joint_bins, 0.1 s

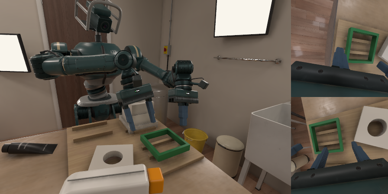R joints 89 8 -82 64 -107 77 54, 619 9 1002, 35 14 -92, 6 -99 -13, 67. L joints 67 25 -47 73 -124 87 30, 640 168 979, 36 -20 -91, -8 -98 18, 0. Torso joints 395. Base. Camera 1005 -193 1230, -84 45 -30, 47 88 3

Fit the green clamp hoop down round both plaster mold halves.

125 129 129 121 129 122 119 73 129 126 127 125 127 126 127 0 128 128 128 128
